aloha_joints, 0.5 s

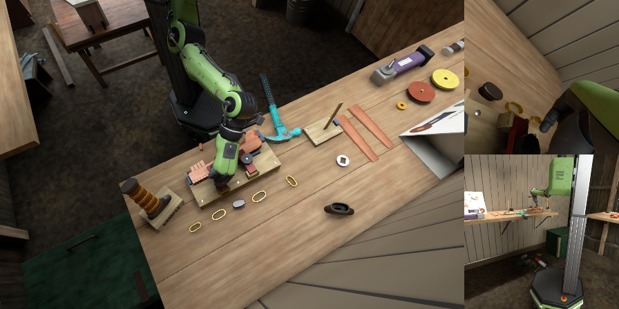R joints 37 52 49 -76 26, 431 -728 933, -40 -19 -90, 44 -90 0, 29, tips 15 16 124, 15 77 126, 6 43 74, -10 41 66. Torso joints 711. Base. Camera 578 -959 1623, -17 40 -90, 93 38 -1
[0.638, 0.907, 0.846, -1.335, 0.448, 0.30, 0.015, 0.016, 0.124, 0.015, 0.077, 0.126, 0.006, 0.043, 0.074, -0.010, 0.041, 0.066, 0.711, 0.000, 0.000, 0.000]

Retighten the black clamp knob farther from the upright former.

[0.608, 0.894, 0.836, -1.289, 0.437, 0.14, 0.016, 0.028, 0.124, 0.015, 0.065, 0.126, 0.006, 0.043, 0.074, -0.010, 0.040, 0.066, 0.711, 0.000, 0.000, 0.000]
